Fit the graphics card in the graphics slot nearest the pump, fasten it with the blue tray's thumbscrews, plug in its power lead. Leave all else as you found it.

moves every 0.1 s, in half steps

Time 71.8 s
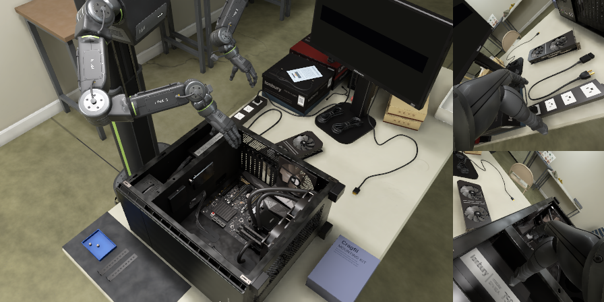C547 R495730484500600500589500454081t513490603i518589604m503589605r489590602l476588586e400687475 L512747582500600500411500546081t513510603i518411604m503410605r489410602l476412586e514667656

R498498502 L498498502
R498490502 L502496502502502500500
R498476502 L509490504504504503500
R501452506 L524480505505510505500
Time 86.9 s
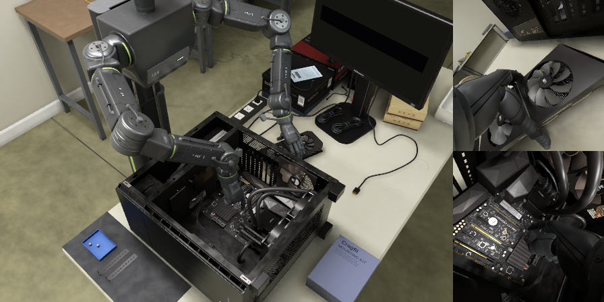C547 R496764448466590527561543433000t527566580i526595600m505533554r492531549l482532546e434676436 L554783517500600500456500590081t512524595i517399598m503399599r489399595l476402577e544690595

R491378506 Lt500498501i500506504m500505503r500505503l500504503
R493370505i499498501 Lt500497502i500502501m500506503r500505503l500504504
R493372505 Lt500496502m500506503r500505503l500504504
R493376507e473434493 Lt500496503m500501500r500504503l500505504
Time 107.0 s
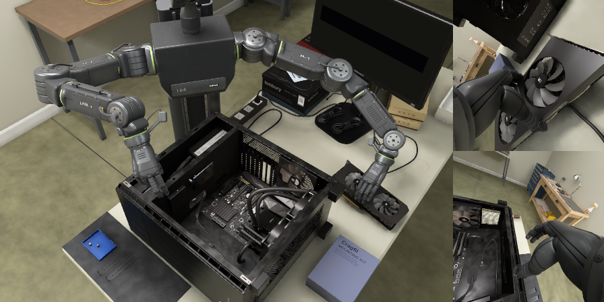C547 R454695410522597505520500402060t513503605i520575606m505575606r492534555l483533550e376661474 L619776462510599489576499564081t513507603i517402598m503403600r489403597l476409583e591702532

R493430503e507440497 L495414503e505432505
R497438504e505444497 L495424503t497471502i500514505m501511502r500506502e502438500
R498442502e505444497 L498432502e498442498
R498444502e505444497 L498436502e499444496
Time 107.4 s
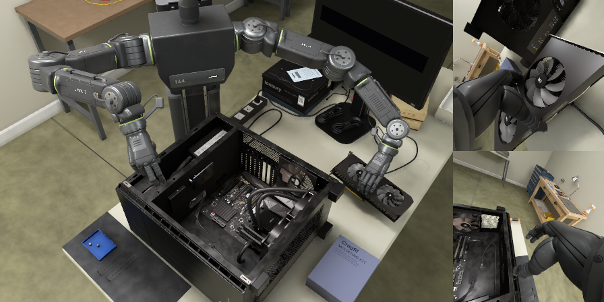C547 R454684410522597505520500402060t513503605i520575606m505575606r492534555l483533550e376652474 L619765462510599489576499565081t513508603i517402598m504403601r489403597l476409583e592692533

R495446503e505446497 L496436501e499446496
R495452503e503448496 L495444503e497450493
R495464505e501458496 L495456503e496462491
hold
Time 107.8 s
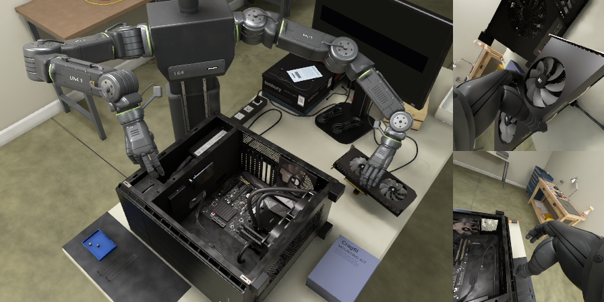C547 R454676410522597504520500402060t513503605i520575606m505575606r492534555l483533550e376643474 L619757462510599489576499565081t513508603i517402598m504403601r489403597l476409583e591683533

hold
hold
hold
hold
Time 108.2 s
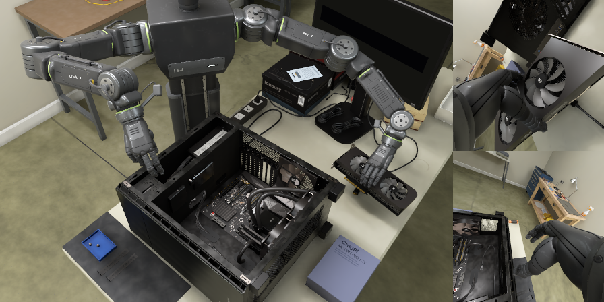C547 R454675410522597505520500402060t513503605i520575606m505575606r492534555l483533550e375642474 L619756462510599489576499565081t513508603i517402598m504403601r489403597l476409583e591683532

hold
R495498503 L493488505501504496500t496471502i501513505m500511502r500506503
L491488506502508490500
L486484507506514481500
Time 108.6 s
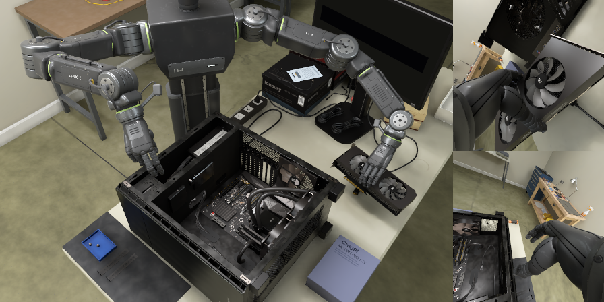C547 R454675410522597504520500402060t513503605i520575606m505575606r492534555l483533550e375642474 L618756462512599490578497563081t512508603i518402598m504403601r490402598l476409583e591682533

L482482509507520473500r500509503
L478478510511526467500
L475478511511528464500
L476478509514530462500
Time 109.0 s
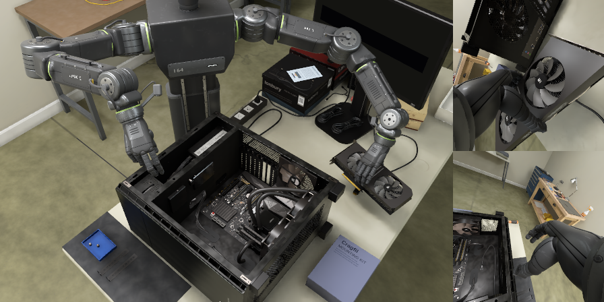C547 R454675410522597504520500402060t513503605i520575606m505575606r492534555l483533550e376642474 L616754464529595494584478550081t512508603i518402598m504403601r490403598l476409583e593677536

L476478507514530462500
L479478504512530462500
L483478503512528462500
L485478501512528462500e500476490
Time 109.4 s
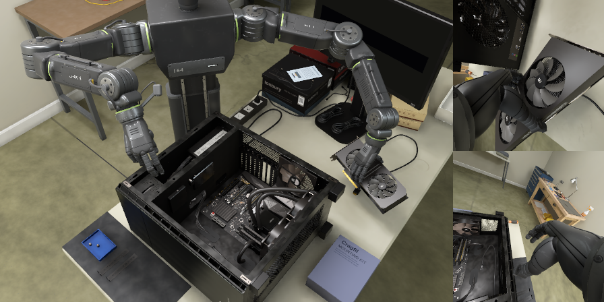C547 R454675410522597505520500402060t513503605i520575606m505575606r492534555l483533550e376642474 L614752464548587494583456534081t512507603i518402598m504403601r490403598l476409583e594674538

L487478502512528460500
L488476500512528460500
L490476500512528460500
L490474500510528459500
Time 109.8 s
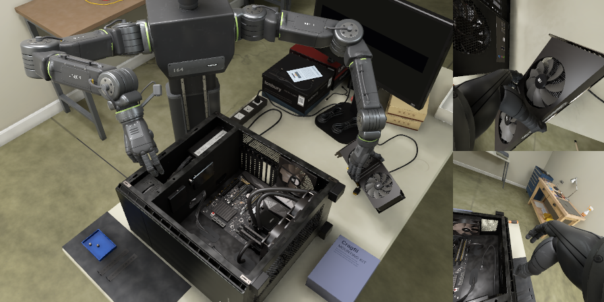C547 R454675410522597505520500402060t513503605i520575606m505575606r492534555l483533550e376642474 L614749464565575491575436517081t512507603i518401598m504403601r490402598l476409583e594670536

L492474500506528458500t498472502m500512502
L494472501504528458500
L496470499502526458500
L496468499502526458500
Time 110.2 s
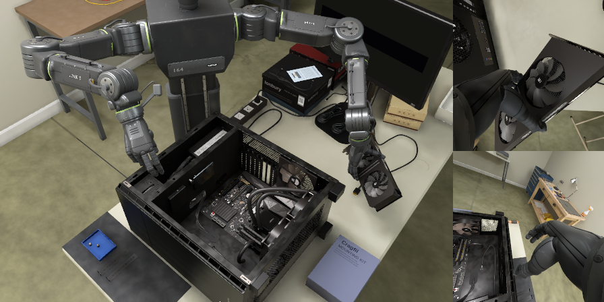C547 R454675410522597504520500402060t513503605i520575606m505575606r492534555l483533550e376642474 L614745463579558482560420504081t512507603i518401598m504402601r490402598l476409583e594669537

L496466499500526457500
L496458499500528457500
L498450498498528459500t499473503i500513505m499513503r500510504
L502436498496530458500
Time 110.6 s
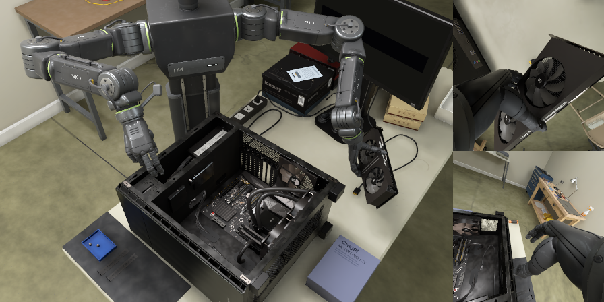C547 R454675410522597505520500402060t513503605i520575606m505575606r492534555l483533550e376642474 L615739462587539469539408496081t512507604i518400598m504402601r490401598l476409583e595668538

L503422496494530460500
L503410495491532462500m500515502r500513504
L502402490491532464500
L499388485490534467500
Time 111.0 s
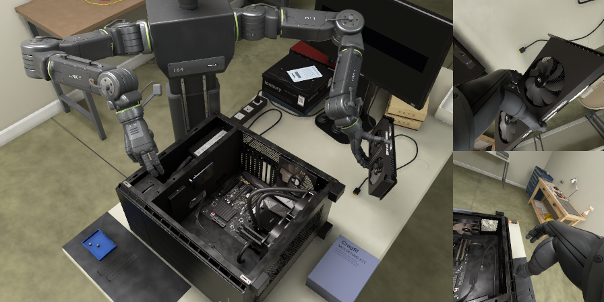C547 R454675410522597505520500402060t513503605i520575606m505575606r492534555l483533550e376642474 L616724460586519452519402495081t513506604i517400597m503401601r489402598l476409583e596667544

L494378480490536469500
L485372474491538476500
L473374470490538480500
L451392462491538484500t497474503m500515503r500512504
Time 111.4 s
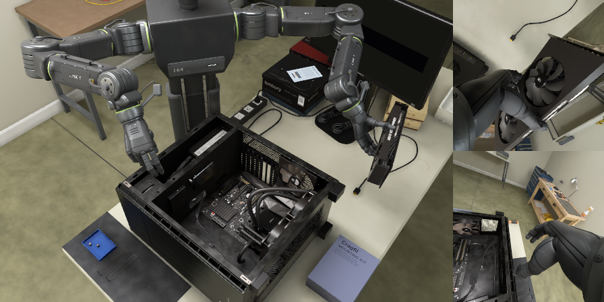C547 R454675410522597505520500402060t513503605i520575606m505575606r492534555l483533550e376642474 L613705455575506434505400497081t513506604i517400597m503401600r489402598l476409583e596665551

L426416452492540488500e496480489
L401440443496540491500e496478467
L386456440495542495500e493474454
L376466436496540497500e493476445
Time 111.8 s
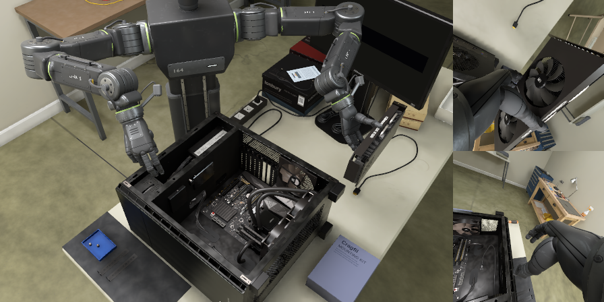C547 R454675410522597505520500402060t513503605i520575606m505575606r492534555l483533550e376642474 L598696445559501419500400499081t512507604i517400597m503401601r489401598l476409583e596662548

L372472438496540497500e488476436
L372476438496536499500
L369480439496532499500
L367486441496528501500
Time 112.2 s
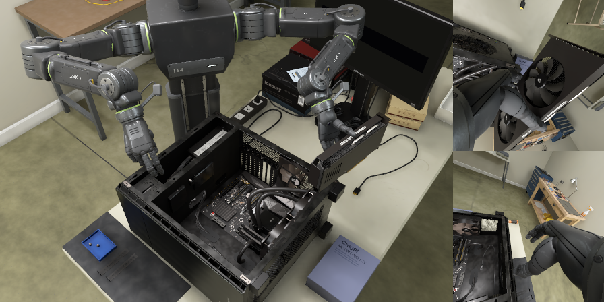C547 R454675410522597504520500402060t513503605i520575606m505575606r492534555l483533550e376642474 L577693434542500409500400500081t512507604i517400597m503401601r489401598l476409583e594658537

L364492444496526501500t498475503
L363494450495526503500
L362496456497526504500e457484412
R499498504 L358500463498526502500e452486413
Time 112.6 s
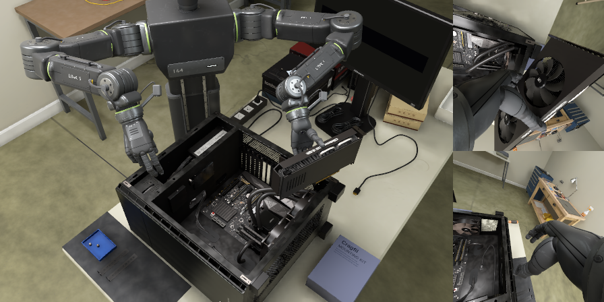C547 R454675410522597505520500402060t513503605i520575606m505575606r492534555l483533550e376642474 L555693425529499404501400501081t512507604i517400597m503401601r489401598l476409583e588656523

R505498505 L357502469498524502500e444486411
R523502509 L356506477498524500500
R547504511 L356508483500524500500
R580508516 L357512490500526498500
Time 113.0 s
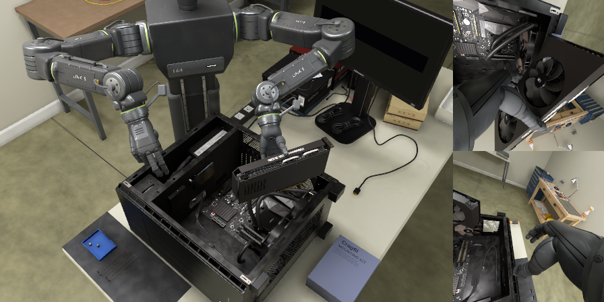C547 R458676411522597505520500402060t513503605i520575606m505575606r492534555l483533550e378642473 L531694420516499401501400501081t512507604i517400597m503401601r489401598l476409583e580654509

R608510520e581484463 L360514496500526498500
R628512524e598484460 L365516503500524498500
R635514527500500500500e609484463 L372518509500522498500
R633514527e613488468 L396516512500518498500
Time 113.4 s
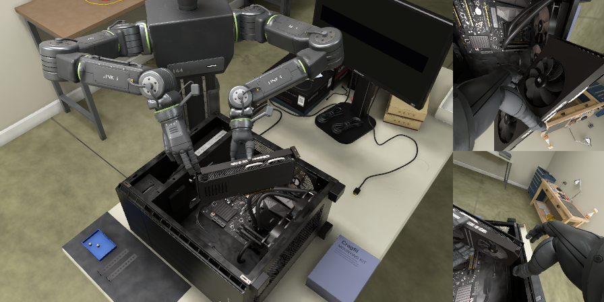C547 R478678414522598505520500402060t513503605i520575606m505575606r492534555l483533550e392639467 L509698420503500400500400500081t512507604i517400597m503401601r489401598l476409583e569655498

R626514525e611492473 L422512513500514498500
R602512520 L455506509
R576508517
R543504511
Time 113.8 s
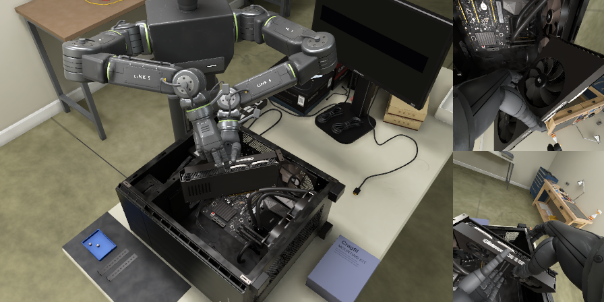C547 R495681416521598505520501402060t513503605i520575606m505575606r492534555l483533550e407637464 L501700421498500400499400500081t512507604i517400597m503401601r489401598l476409583e563656493

R519500508
hold
Lt499476503i500515506m500516503r501513504
hold
